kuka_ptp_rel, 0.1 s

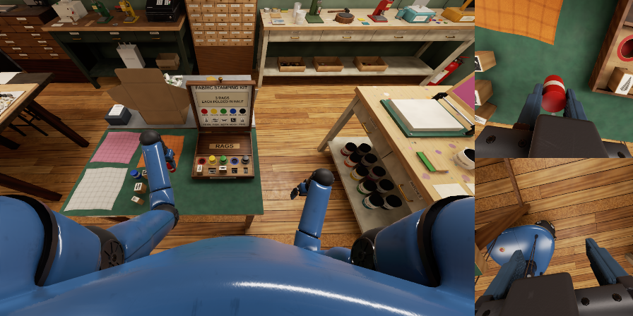R joints 22 -8 114 0 -106 -22, 360 -330 872, 0 0 -100, 0 -100 0, 94. L joints 18 17 94 -1 -111 -18, 507 357 928, 0 1 -100, 1 -100 -1, 35. Torso joints 745. Base. Head 0 58. Camera 99 0 1657, 53 0 -85, 0 -100 0

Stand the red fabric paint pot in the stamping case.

L: PTP_REL {A1 -2.32, A2 0.95, A3 -1.52, A4 0.11, A5 0.48, A6 2.39}
L: GRIP(29.5)
